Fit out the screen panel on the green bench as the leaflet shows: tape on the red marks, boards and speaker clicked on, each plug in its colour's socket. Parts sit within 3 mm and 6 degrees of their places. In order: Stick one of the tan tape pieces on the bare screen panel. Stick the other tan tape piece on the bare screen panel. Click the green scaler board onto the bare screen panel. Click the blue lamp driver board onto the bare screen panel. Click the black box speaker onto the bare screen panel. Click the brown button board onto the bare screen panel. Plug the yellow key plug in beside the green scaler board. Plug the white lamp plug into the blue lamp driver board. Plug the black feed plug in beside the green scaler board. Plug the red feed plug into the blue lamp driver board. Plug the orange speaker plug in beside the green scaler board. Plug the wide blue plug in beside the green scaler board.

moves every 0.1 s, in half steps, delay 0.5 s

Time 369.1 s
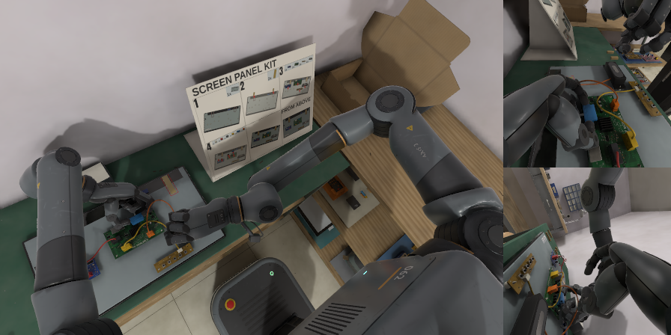C563 R479659283424563516441443442011t517528607i526565609m506544575r487540567e592601338 L452680292535578448426489433017t518477607i526431609m506456575r487460567e457627227

L500510503500506500500
hold
hold
Lt496502501r500499500
hold
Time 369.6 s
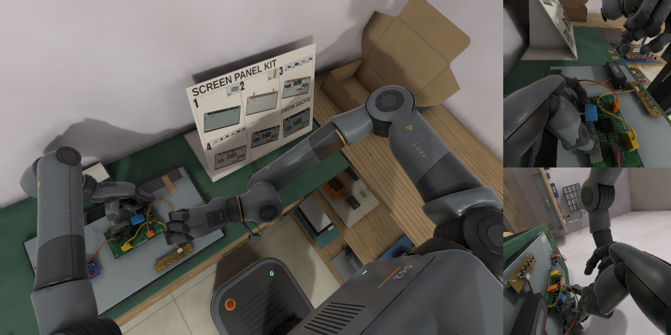C563 R479659284424563516441443442011t517528607i526565609m506544575r487540567e593601338 L452680292535578447426488434021t518479607i526427609m506456575r487460568e457626228

L499506498500504497500t495501501r500499500
L500504500502512499500t495501500r500501500
L501502502504520502500
L504504505505526503500t495501500e504490520
L505504503505526503500
L504506502503516500500t498500500
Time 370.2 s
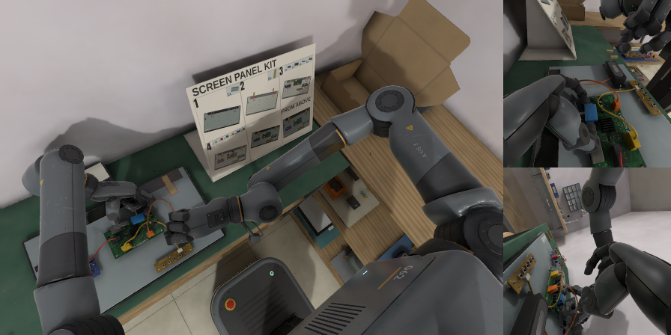C563 R479659284424563516441443442011t517528607i526565609m506544575r487540567e592601338 L452680292533578447425488435022t519480608i526428609m506456575r487459567e457626229

Lt502499500
Lt503499500
Lt503499500r500499501
hold
hold
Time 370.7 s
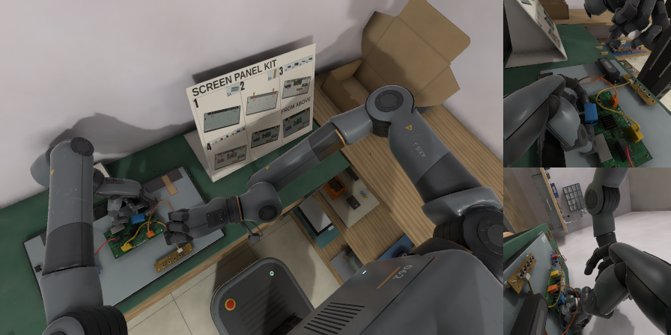C563 R479659284424563516441443442011t517528607i526565609m506544575r487540567e592601338 L452681293522580445415488449023t514481608i526428609m506456575r487460567e458625233

L503502500500502500500i500501500
L501502502503510495500t501495500i500505500
L503504503509518489500
L503504503506514492500i499505500
Lt500501499i500501499
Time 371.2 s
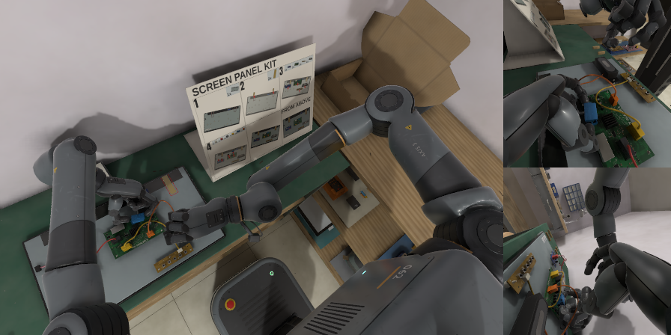C563 R479659284424563516441443442011t517528607i526565609m506544575r487540567e592601338 L452681293522580445414489450021t517480608i526428609m506456575r487460566e458625233

Lt500498499i500504498m500500499r500500499
Lt500496498i499506497m500500497r500500497
hold
R500500500 Lt501495499m500500497r500500497
L500500500m500500497r500500497
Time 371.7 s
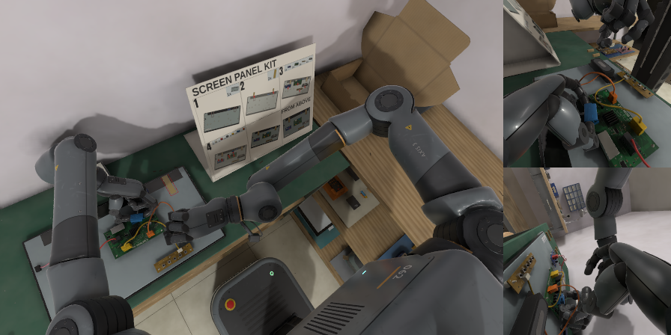C563 R479659284424563516441443442011t517528607i526565609m506544575r487540567e592601338 L452681293521582446410495457016t518477608i526432610m506456575r487460566e459625236

Lm500500497
Lm500500497r500500497
hold
Li499506499m500500497r500500497
L502498499500494503500
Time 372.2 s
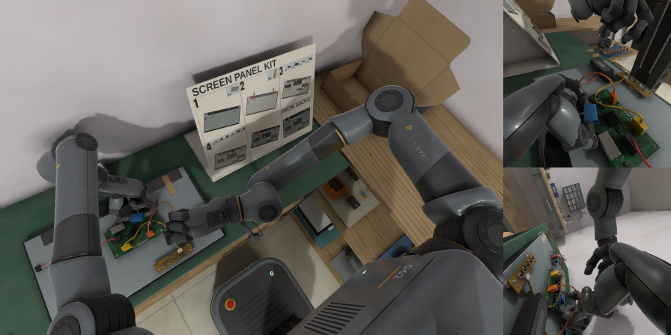C563 R479659284424563516441443442011t517528607i526565609m506544575r487540567e592601338 L452681293521582446410495458015t517476607i526433608m506456571r487460563e460625236

L500498497500488506500
L500498494500486506500t500495499m500500497r500499499
L502500496500488506500
L502502496498492504500
L503502497t502495499m500499499r500499499
hold
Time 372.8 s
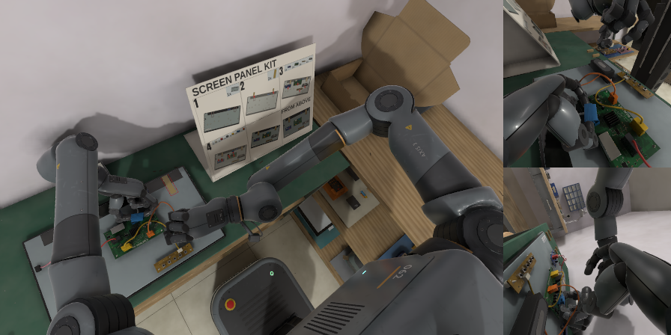C563 R479659284424563516441443442011t517528607i526565609m506544575r487540567e592601338 L453681293521582447411494455015t517476608i526433609m506456566r487460558e458625234

hold
L502498499500498503500
L502496499500494506500
L502496496499490508500
L502498496499488511500
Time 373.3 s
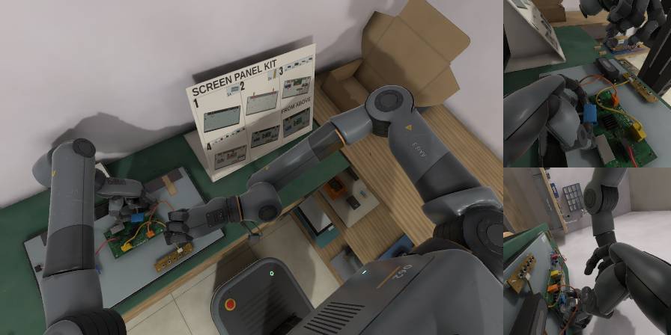C563 R479659284424563516441443442011t517528607i526565609m506544575r487540567e592601338 L452681293522582448415490449015t515475607i526433609m506455563r487458557e457626231

L500500497499492508500
L500502500
hold
L500502500
hold
hold
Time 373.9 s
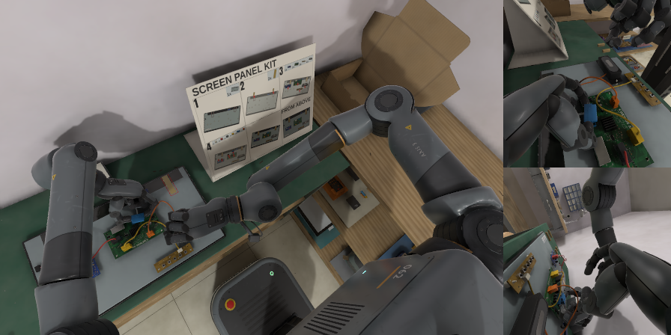C563 R479659284424563516441443442011t517528607i526565609m506544575r487540567e592601338 L453680293520583448419484443015t516476608i526433610m506455563r487458557e456625226

Lm500500501r500499500
Lt501498499i500502498m500501505r500500504
Lt501501500i500498499m500502508r500501505
Lt501503500i501496500m500500506r500503508
Lm500500506r500502507
Lm500499505r500500505
L501502502499508498500t500501500i500498500m500500504
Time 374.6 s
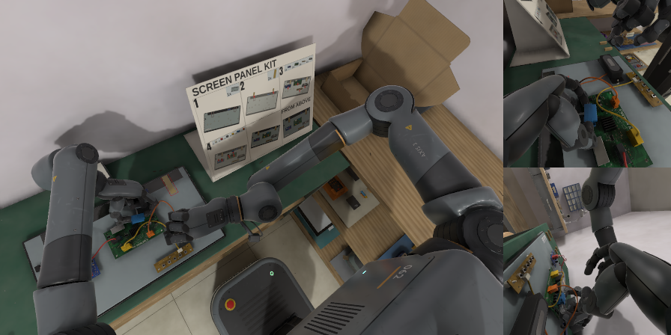C563 R479659284424563516441443442011t517528607i526565609m506544575r487540567e592601338 L453680293520583448420483443015t516476608i526433609m506456565r487458557e456626226

L501502504499522496500
L501502507501528489500
L501504507506524482500
L501504504507516484500i500501500
L501502502505508490500r500500501
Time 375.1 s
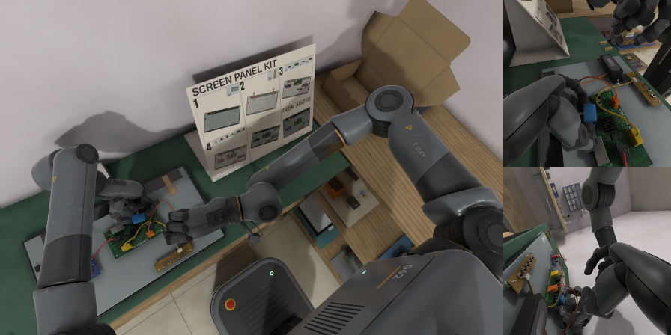C563 R479659284424563516441443442011t517528607i526565609m506544575r487540567e592601338 L452681293519583448418484444020t517478608i526429609m506456574r487460566e456626227

Li500502500
Lt500499500
hold
hold
hold
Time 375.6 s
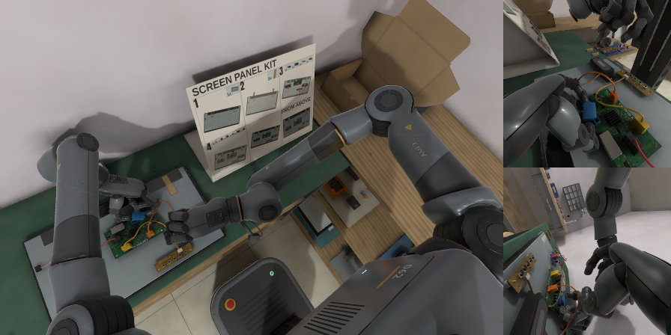C563 R479659284424563516441443442011t517528607i526565609m506544575r487540567e592601338 L452681294520583448409496459020t517479608i526428609m506456575r487460566e459625236

Rt503501501i500502501m500500501 Lm500499501
Rt522512503i502518507m500501514r500500505
Rt542530497i504544507m500525542r500506529
Rt546548484i506564494m500575545r497544552
Rt528557470i506558480m500605512r492595531
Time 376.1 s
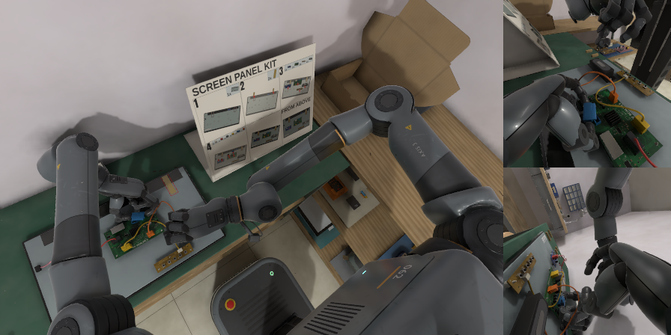C563 R479659284424563516441443442011t517528607i526565609m506544575r487540567e592601338 L452681294520583448409496459019t517478608i526429609m506456575r487460567e459625236

Rt503550468m500586485r491598501 Lr500499501
Rt489531479
Ri500498502m500506495r499514491
Rt495497503i497478519m500481513r501494505 Lm500501500
Rt495482510i494446530m500434520r504461519
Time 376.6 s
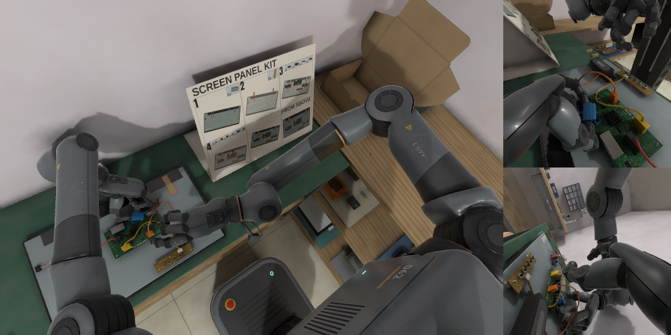C563 R479659284424563516441443442032t570571596i532628609m506610626r484579619e592601338 L452681294520583448409496459019t517478608i526429609m506456575r487460567e459625236

Rt487467512i492419522m500404489r507418502 Li500501499
Rt474457506i493425507m500417462r507412467
Rt470459499i496454497m500456457r504441450
Rt477472494m500489476r501479462
Rt489487496m500497492
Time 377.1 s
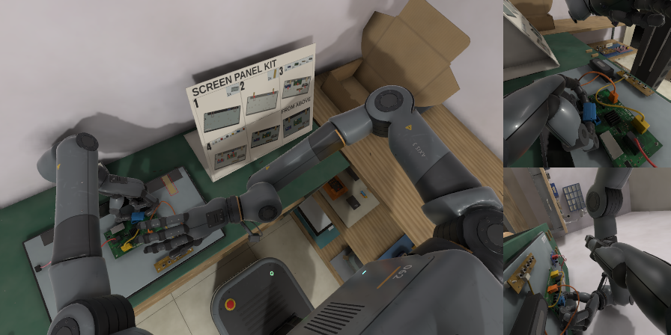C563 R479659284424563516441443442011t559596580i531620616m506627620r480629610e592601338 L452681294520583448409496459019t517478608i526429609m506456575r487460567e459625236

Rt490495495i501507502m500499494r500499494
R493500501502502496500t491496494i501511504m500500495 Lm500499500
R479504503505508490500t491495496i501512505 Li500500501
R463506503507514484500t492496495i501514505
R449508504510518478500t492495496
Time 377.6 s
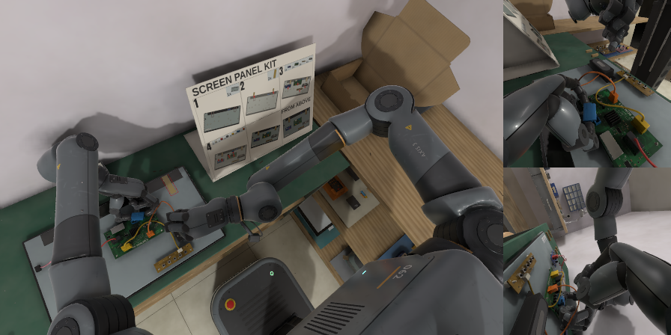C563 R479659284424563516441443442000t535549586i523537619m506544580r487540571e592601338 L452681294520583448409496459018t517478608i526430608m506457575r487460567e459625236

R444510505512520477500t493495495
R443512507513522476500t493494496i501516506e410436453 L502500499
R448514510512520477500t494494495e419442448 Lr500501500
R455516512510516481500t494493496i501517507e436460452
R462518511507512486500t494493496i501518507e449480459
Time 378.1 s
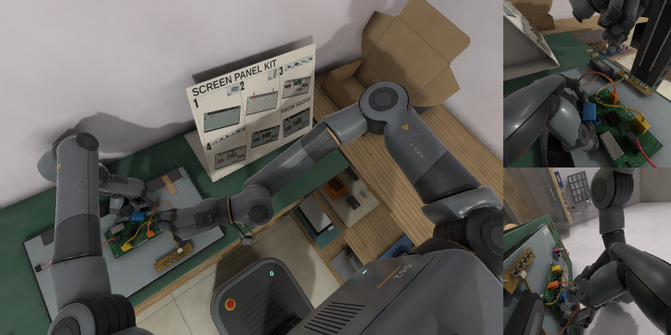C563 R472660285433570526430453446000t535547586i523536619m506544575r487540567e582595335 L453681294520583448409496459019t517478608i526429609m506456575r487459567e459625236

R468518512504510489500t493494496i501517507
R472518513505508490500t492495496i501516507 Li500500499m500501500
R476518512505506493500t492496496
R484512509502504496500t491496496i501515507 Lr500499499
R493504504t491497496i501515507
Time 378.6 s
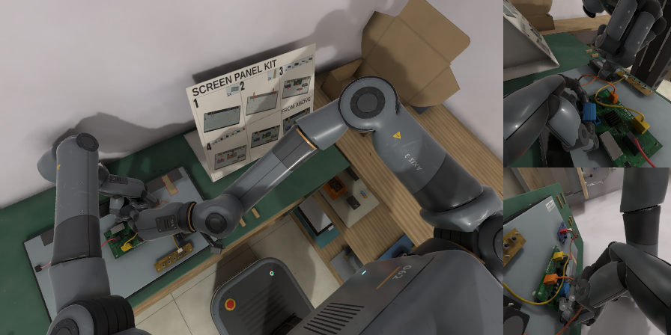C563 R459665288453577542415473454000t535546585i522534618m506544575r487540567e563584323 L453681294520583448409496459019t517478608i526429609m506456575r487460567e459625236

hold
Rt490497496
R500500500i501515507 L500500500m500499500
R498504501 Le496508495
R494508505t490497496 Lr500500501
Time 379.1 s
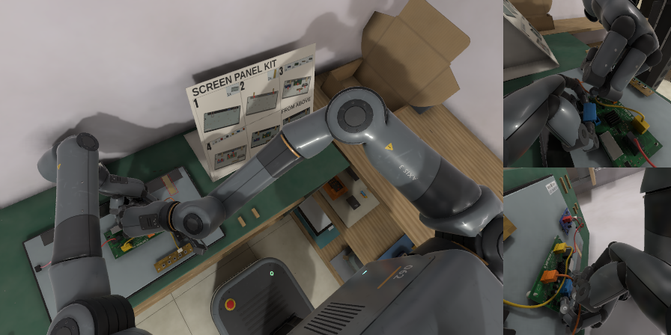C563 R454669291459579547412479458000t535546586i522532617m506544575r487540567e558584318 L453681294520583448409496459019t517478608i526429608m506457575r487460566e460625236

R492512506t489498495i501514506 Lm500500501
R497512505t489498496 Li500500501
R503514503
R504510502t490498495
R503508500t489498496
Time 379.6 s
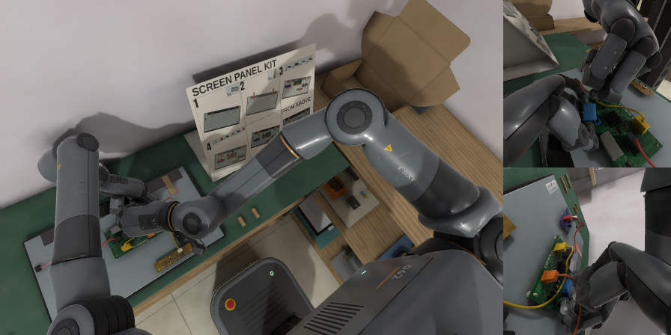C563 R453670291459578547412479458000t535546586i522533617m506544575r487540567e558586318 L453681294520583448409496459019t517478608i526429608m506456574r487459566e459626235

Rt490498494 Lr500501500
Rt489498496
Rt490498494
Rt489497496
Rt490498494
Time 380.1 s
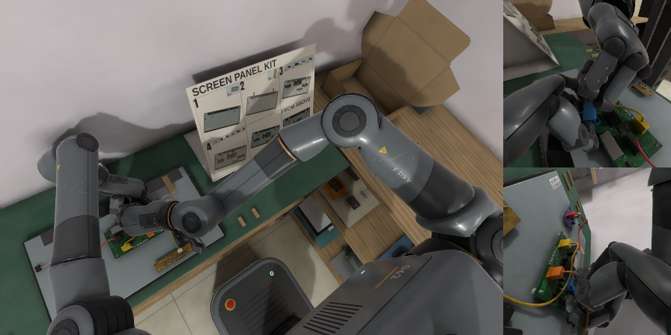C563 R453673292459578547412479458000t535547587i522531616m506544575r487540567e558588318 L453681294520583448409496459019t517478608i526429609m506456575r487460567e459626235

Rt490497496
R501500502t490498494 Lr500499500
R501504502t489497496
R501506502t490498494
Rt489497496
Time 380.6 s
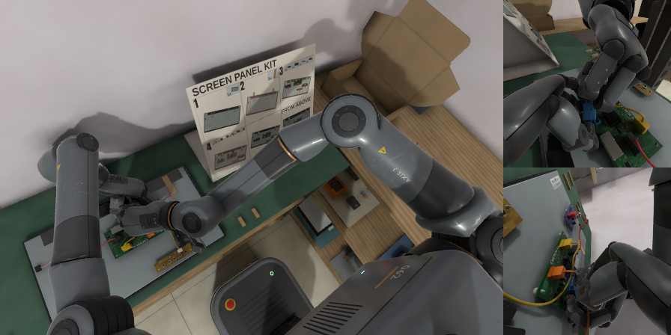C563 R453673292459578547412479458000t535548587i522531616m506544575r487540567e558589318 L453681294520583448409496459019t517478608i526429609m506456575r487460567e459626235

R500502500t490498494 Lm500499500
R500502500t489497496
Rt489498493 Li500500499
Rt488497494i501518509
Rt488497493i502520509
Rt489497495i502521509
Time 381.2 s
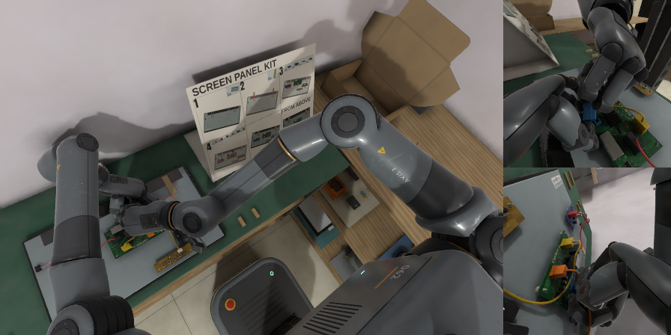C563 R453674292459578547412479458000t535548587i522531616m506544575r487540567e558589319 L453681294520583448409496459019t517478608i526429609m506456575r487460567e459626235

Rt490498494i502521508 Lm500501500
Rt489498496i502521508
Rt490498495i502523508
Rt489498496i502524508
Rt490498494 L500500500501502502500
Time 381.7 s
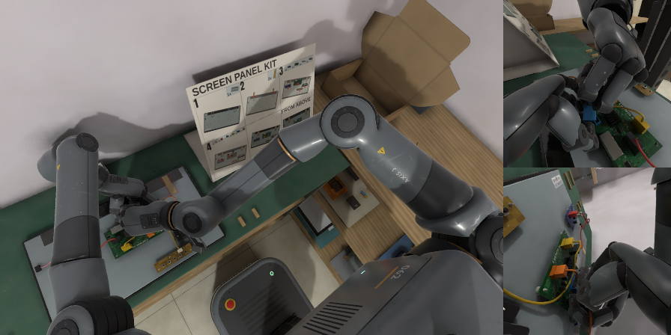C563 R453674292459578547412479458000t535547586i523536619m506544575r487540567e558589319 L453681294520583448409496459019t517478608i526429609m506456575r487460567e459626235

Rt489498496i502525508 L500500503505516503500e498488507
Rt490498494i502527508 L500500506511528507500r500501500
Rt489498496i502528509 L501498507512532508500
Rt490498494i502529509 L502498506511528507500i500500501e496486508
Rt490497496 L501498504505518503500i500501501
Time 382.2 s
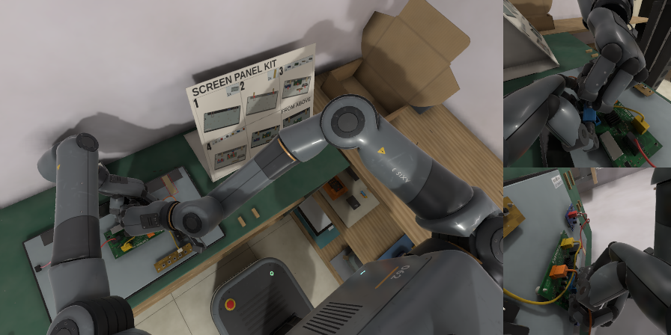C563 R453674292459578547412479458000t535547586i523537620m506544575r487540567e558589319 L453681294519583448409496460019t517478608i526429608m506456575r487460567e459626235

Rt489495496i503529508 L500500500501506502500
Rt490497493i503529508 Lr500499501
Rt490496494i503529507
Rt490497495i503530507 Li500500499
Rt490496494i503531507 Lr500499500
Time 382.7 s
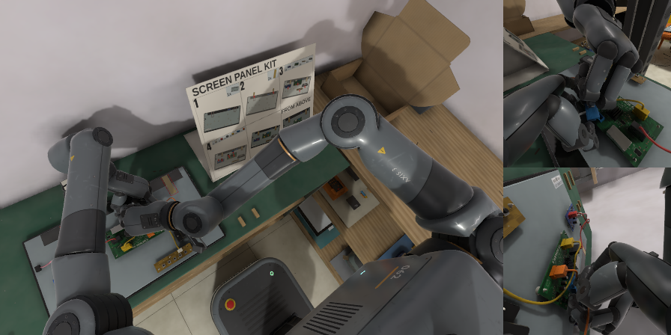C563 R453674292459578547412479458000t535549587i523539621m506544575r487540567e558589319 L452681295503588453402493481019t517478608i526429609m506457575r487461567e458622237

Rt490497493i503531507
Rt489495496 L500500497
Rt490497493
R500502500t490496494
Rt490497495i503529507
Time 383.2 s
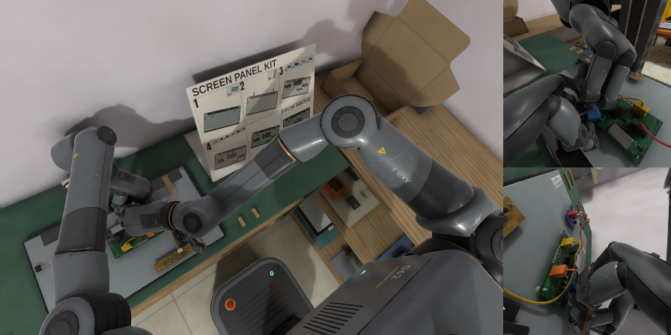C563 R453674292459578547412479458000t535549587i523542622m506544575r487540567e558589319 L452681295502588453402493482019t517478608i526429609m506457575r487460567e458623237

Rt490496494
Rt490497493i502528507
Rt489495496 Lt500495500i500504500
Rt490497493
Rt490495494 Li500504500
